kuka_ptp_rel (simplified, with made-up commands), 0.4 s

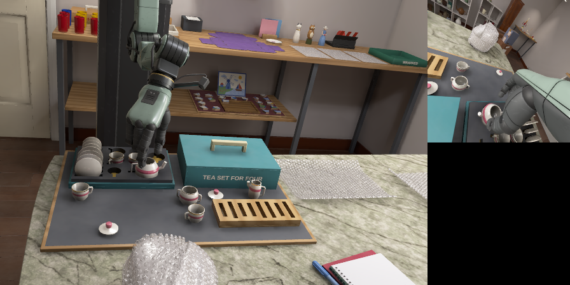R joints -1 3 106 -22 -79 38, 583 -50 89, 1 2 -100, 78 -62 -1, 40, tips 19 16 149, 19 96 150, 8 53 89, -13 49 79. Torso joints 694. Base. Camera 1435 -238 557, -84 34 -43, 31 94 14

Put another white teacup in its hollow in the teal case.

PTP_REL {A1 -1.51, A2 8.69, A3 -9.53, A4 3.87, A5 3.86, A6 -7.56}
GRIP(40.0)
